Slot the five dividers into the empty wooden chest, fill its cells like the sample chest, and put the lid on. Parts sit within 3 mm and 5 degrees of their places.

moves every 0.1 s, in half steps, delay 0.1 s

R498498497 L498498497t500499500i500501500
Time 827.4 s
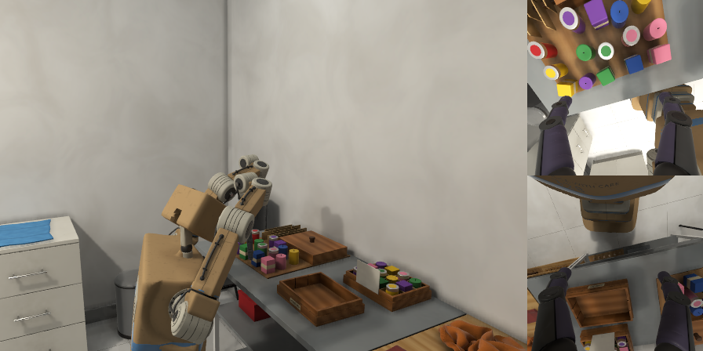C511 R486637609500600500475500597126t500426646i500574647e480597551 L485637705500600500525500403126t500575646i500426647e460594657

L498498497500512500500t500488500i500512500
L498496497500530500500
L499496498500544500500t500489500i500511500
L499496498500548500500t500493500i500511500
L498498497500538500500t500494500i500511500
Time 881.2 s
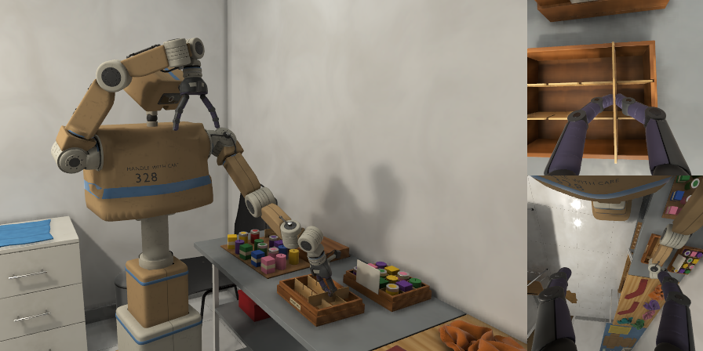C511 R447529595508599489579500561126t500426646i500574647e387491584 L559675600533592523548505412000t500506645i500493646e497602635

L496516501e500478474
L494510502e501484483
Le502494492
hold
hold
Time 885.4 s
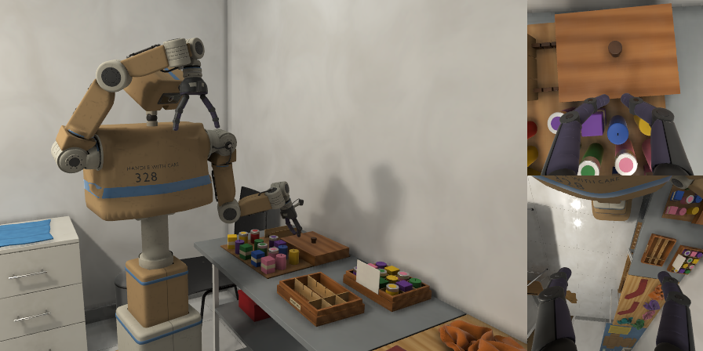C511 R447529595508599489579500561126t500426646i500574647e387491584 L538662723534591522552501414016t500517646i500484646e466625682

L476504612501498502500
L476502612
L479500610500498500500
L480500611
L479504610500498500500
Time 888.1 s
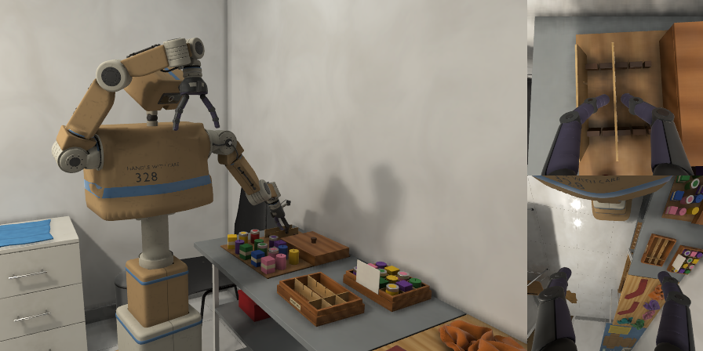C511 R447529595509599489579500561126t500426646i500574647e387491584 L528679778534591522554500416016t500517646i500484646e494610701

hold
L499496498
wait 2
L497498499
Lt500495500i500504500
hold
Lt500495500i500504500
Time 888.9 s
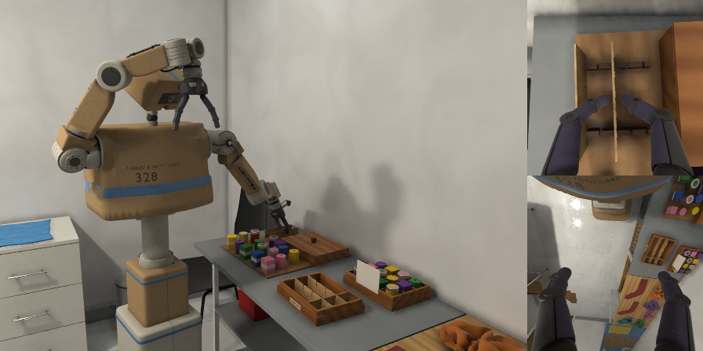C511 R447529595508599489579500561126t500426646i500574647e387491584 L528679777534591522554500416015t500516646i500484646e494610701

Lt500495500i500504500
Lt500495500i500504500
Lt500495500i500504500
Lt500495500i500505500
Lt500499500i500501500
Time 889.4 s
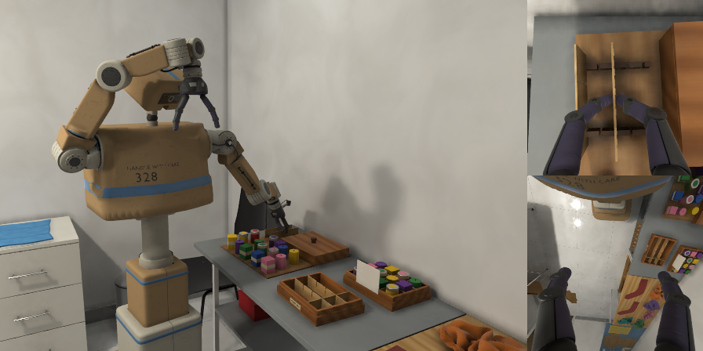C511 R447529595508599489579500561126t500426646i500574647e387491584 L528679778534591522554500416001t500508646i500490647e494610701

Lt500489494i500517491
Lt500478486i500532479
L497494499t500471480i500541469
L497478499
L497462499
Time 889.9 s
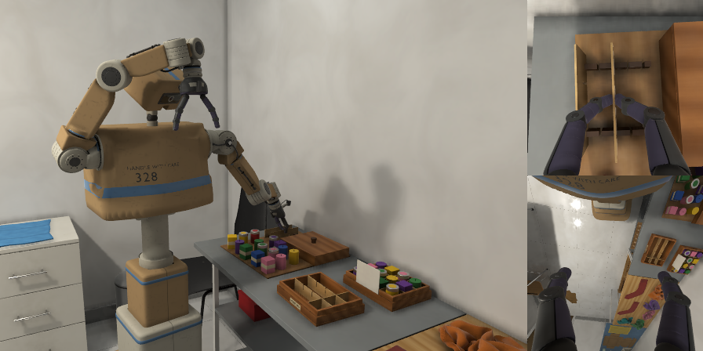C511 R447529595508599489579500561126t500426646i500574647e387491584 L528679778534591522554500416000t500505645i500492646e494610701

L497444499
L497430499
L497424499
L498426497
L500436471
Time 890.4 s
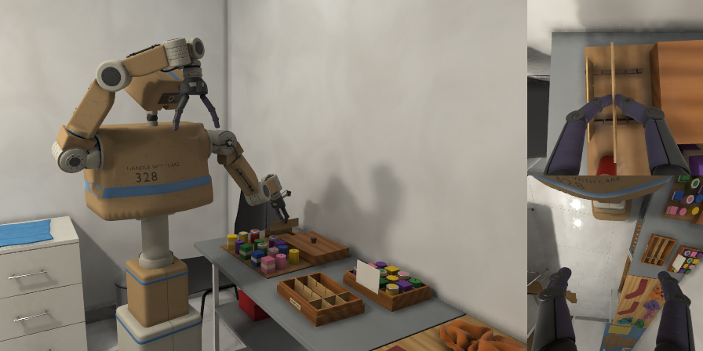C511 R447529595508599489579500561126t500426646i500574647e387491584 L528665777534591522554500416000t500505645i500492645e493611700

L506450441
L511470411500502500500
L513486396
L515494385
L516496382497502499500
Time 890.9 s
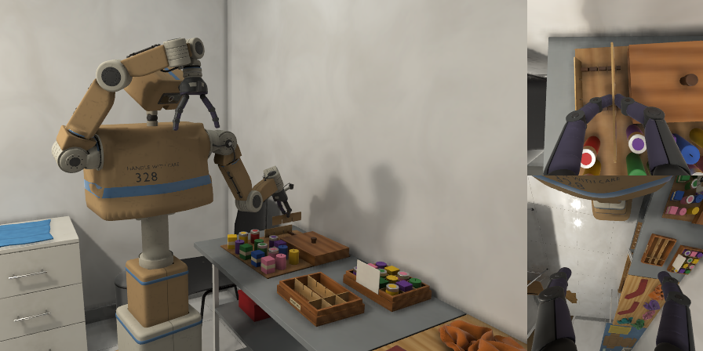C511 R447529595508599489579500561126t500426646i500574647e387491584 L530654761534591523554501416000t500504645i500492645e483619693

L515498385497504499500
L514498387
L515498385
L513498386499502498500
L515498385499504498500
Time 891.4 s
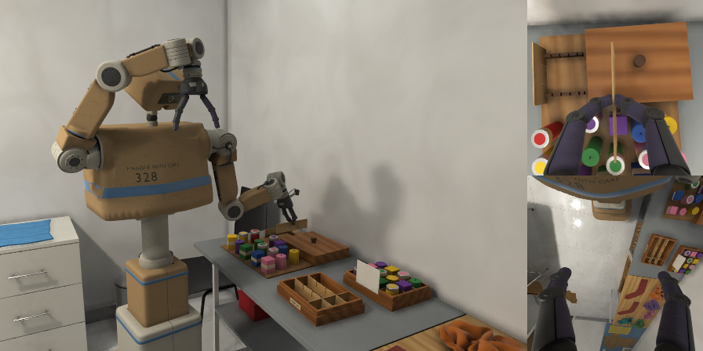C511 R447529595508599489579500561126t500426646i500574647e387491584 L535654731534591522553501415000t500504645i500492645e464624689

L515496385
L516496386
L516496386497502499500
L515496385497504499500
L516494382
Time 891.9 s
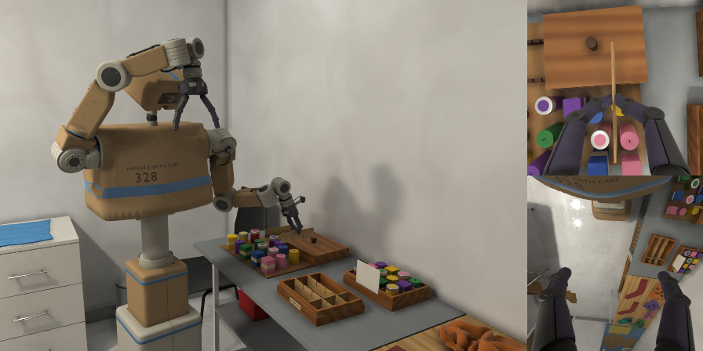C511 R447529595509599489579500561126t500426646i500574647e387491584 L539654701534591522551501414000t500504645i500492645e460617706

L515496385
L517494384497502499500
L517494384
L517494384497502499500
L516494386499504498500t500474483
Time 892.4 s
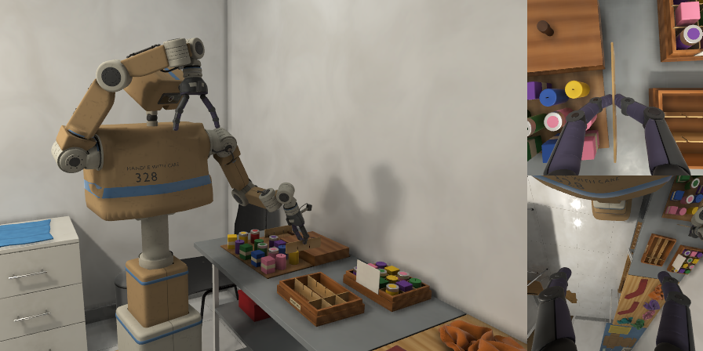C511 R447529595509599489579500561126t500426646i500574647e387491584 L543654671535591521550501413000t500504645i500492645e482612708

L518494385
L518494385497502499500
L519494384
L518494382497502499500
L516496386
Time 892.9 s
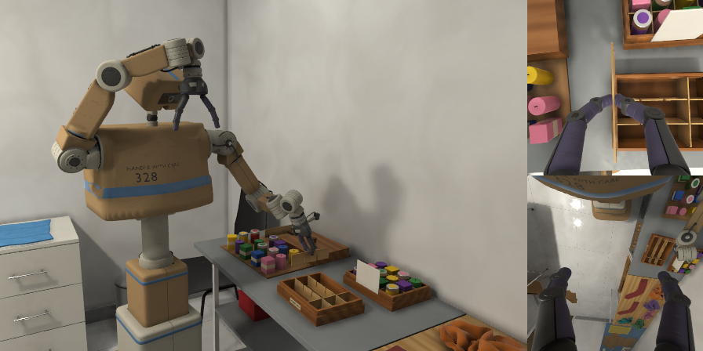C511 R447529595509599489579500561126t500426646i500574647e387491584 L547654641535591521548501412000t500505645i500492645e497613687

L515502385497504499500
L515512392
L509528427
L503538465
L499534491
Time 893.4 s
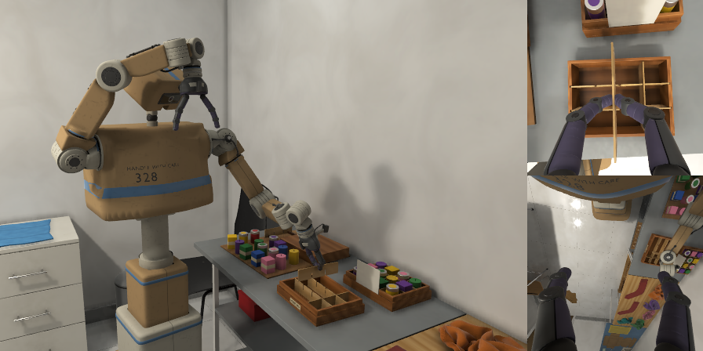C511 R447529595509599489579500561126t500426646i500574647e387491584 L551658614535592520547501412000t500505645i500492645e500612662

L499522498
L498512501
L498506501
hold
L498498501
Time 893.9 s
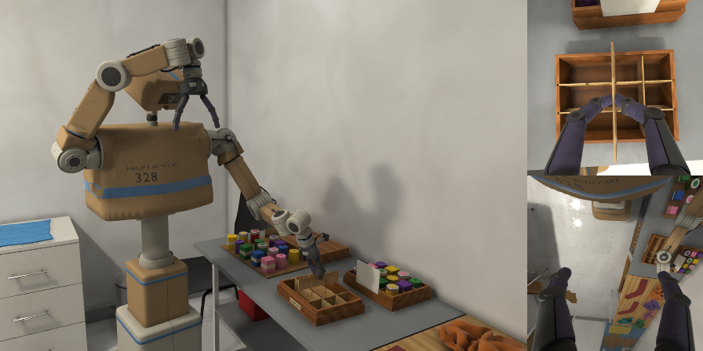C511 R447529595508599489579500561126t500426646i500574647e387491584 L552664613535592519547500412000t500505645i500492645e498613660

L497498502
hold
hold
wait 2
L502500499502500506500
L504506499502498513500
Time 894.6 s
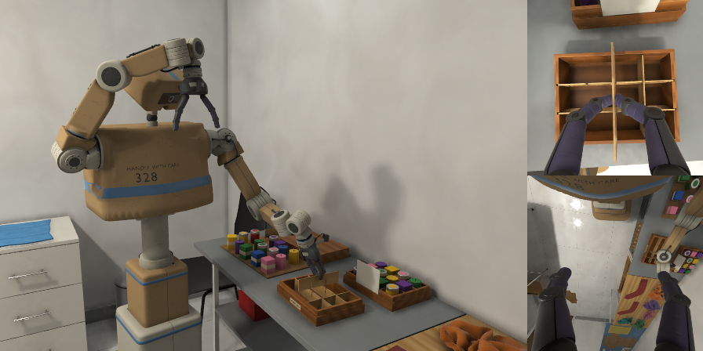C511 R447529595508599489579500561126t500426646i500574647e387491584 L552665613536592519547500412000t500505645i500492645e497613660

L502510499
L497512499
L498508501
L499506503
L498510501503500493500e498498487
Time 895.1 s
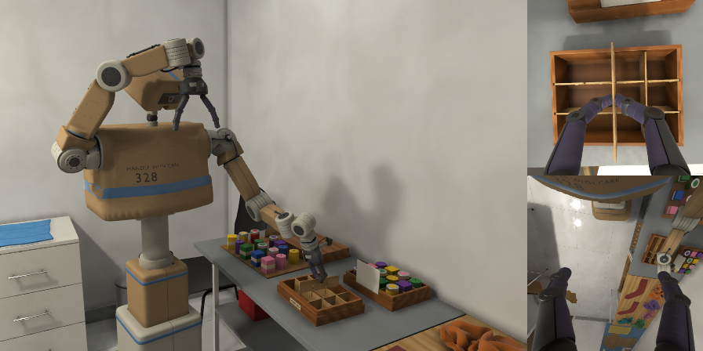C511 R447529595508599489579500561126t500426646i500574647e387491584 L553668613530593520547504412000t500505645i500492645e496613656

L494514499505500489500
L494508499
L496500501502500496500
hold
L498496501
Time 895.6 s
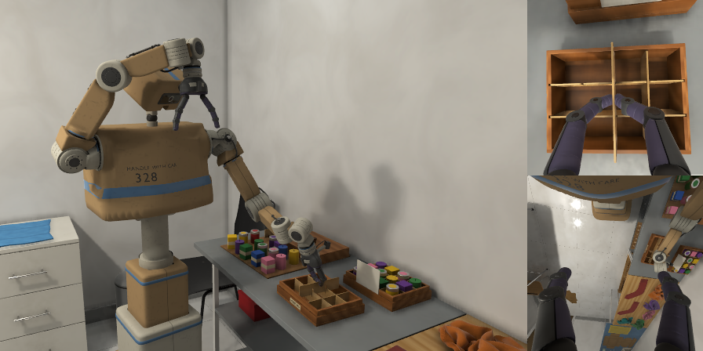C511 R447529595509599489579500561126t500426646i500574647e387491584 L552671613534591522547504412000t500505645i500492645e496613655

hold
hold
hold
L496512501
L494526499
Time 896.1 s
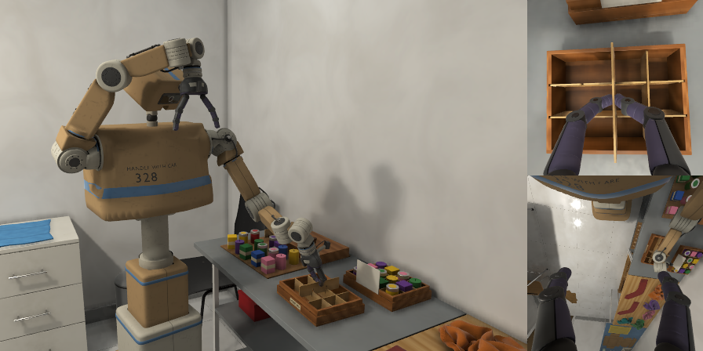C511 R447529595508599489579500561126t500426646i500574647e387491584 L553671613534591522547504412000t500505645i500492645e496613655

L496530501
L497526499
L498518501
L497510499
L496504501
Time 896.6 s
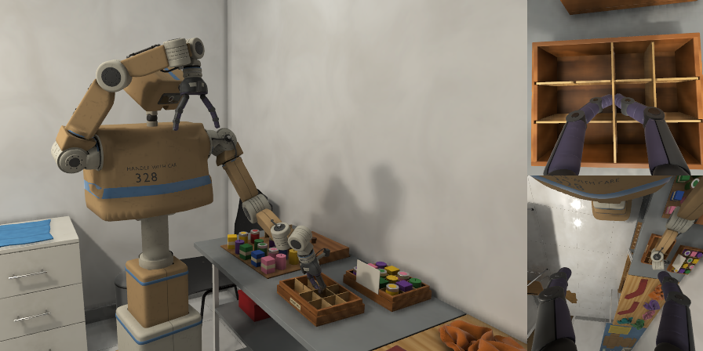C511 R447529595509599489579500561126t500426646i500574647e387491584 L552678613534591523548504412000t500505645i500492645e493613652

Li500541469
hold
hold
Lt500486493i500523488
Lt500499500i500501500
Lt500502500i500498500
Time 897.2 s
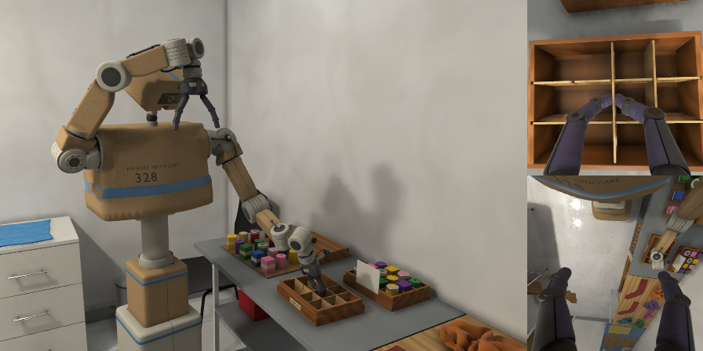C511 R447529595509599489579500561126t500426646i500574647e387491584 L552679613534591522548503412000t500505645i500492646e493614652

Lt500504500i500496500
Lt500509500i500494500
L498496501t500510500i500493500
Li500496501
Lt500503500
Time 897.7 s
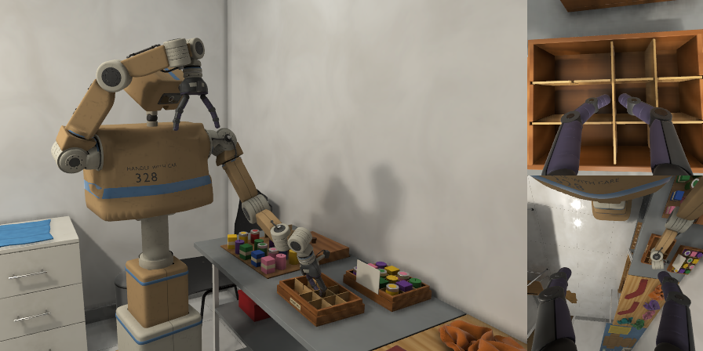C511 R447529595508599489579500561126t500426646i500574647e387491584 L552679613534591522547504412014t500515645i500485646e493614652

L497488502t500500501
L497472502t500500501
L497454499
L497440499
L495438518
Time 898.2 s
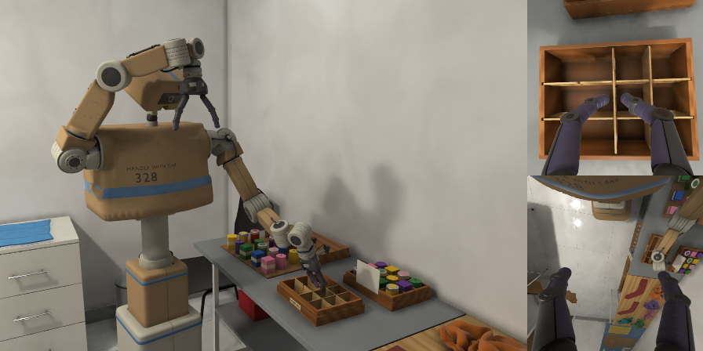C511 R447529595508599489579500561126t500426646i500574647e387491584 L552673613535591522547503412016t500517646i500484647e495613654

L490444547
L484460578
L478478598500498500500
L476490612
L476494616
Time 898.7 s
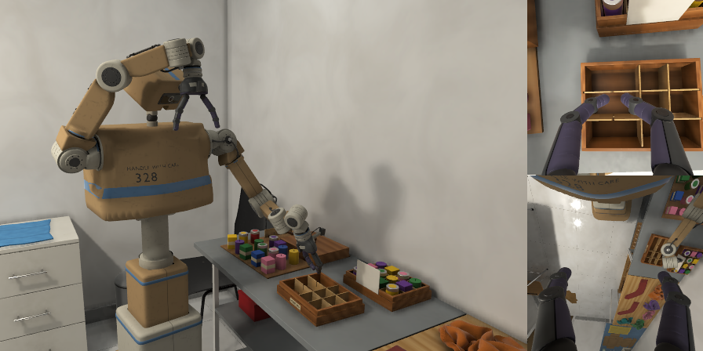C511 R447529596508599489579500561126t500426646i500574647e387491584 L549663629535591521548502412016t500517646i500484647e499613671

L477496618500498500500
L477498618e459500597
L476498616e450498588
L475498615503496501500e445496580
L477498614e436496566
